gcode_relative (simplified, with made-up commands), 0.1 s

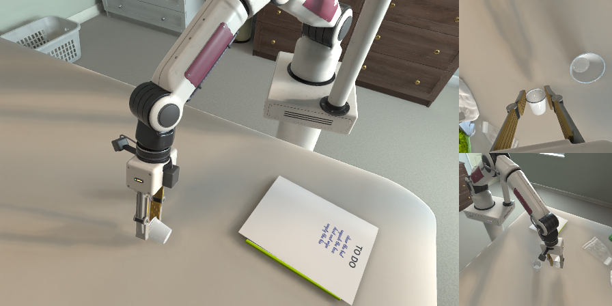R 329 663 55, 5 32 -95, -7 -94 -32, 44. Camera 113 935 647, 12 -66 -74, -97 -24 6

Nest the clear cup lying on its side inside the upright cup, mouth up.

G91 G1 X4.3 Y-3.4 Z5.3 A1.8 B-4.8 C3.8 S43.4
